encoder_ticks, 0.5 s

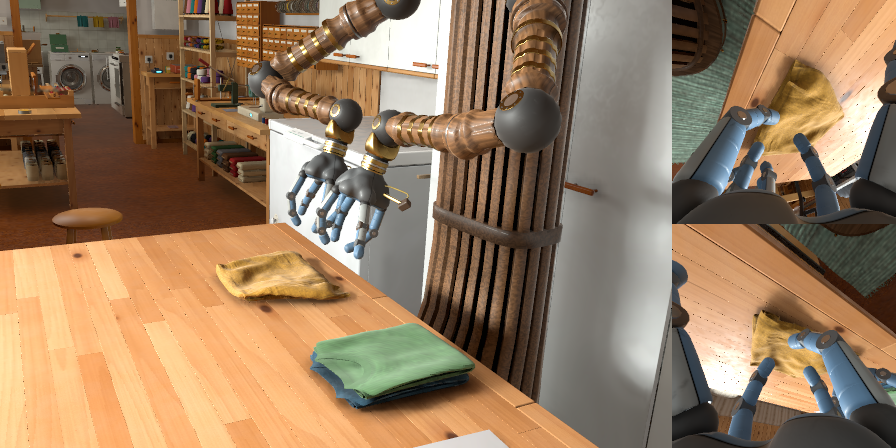R joints 52 61 -131 135 20 -86 26, 428 -92 962, 36 5 -93, 30 94 17, 182, tips 0 -142 158, 22 0 179, 0 60 179, -34 0 179. L joints 49 63 -129 133 23 -80 -12, 443 68 961, 35 -12 -93, 37 93 2, 191, tips 0 151 152, 22 0 179, 0 -60 179, -34 0 179. Torso joints 543. Base. Camera 1252 1302 1440, -52 -81 -28, -85 53 3
2638,2737,562,3587,2275,1064,2349,182,0,-142,158,22,0,179,0,60,179,-34,0,179,2600,2767,579,3564,2304,1136,1911,191,0,151,152,22,0,179,0,-60,179,-34,0,179,543,0,0,2048

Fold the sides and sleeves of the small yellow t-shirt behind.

2638,2722,506,3588,2186,1051,2381,182,0,-142,158,22,0,179,0,60,179,-34,0,179,2608,2748,524,3569,2207,1127,1942,191,0,151,152,23,0,179,0,-60,179,-35,0,179,543,0,0,2048
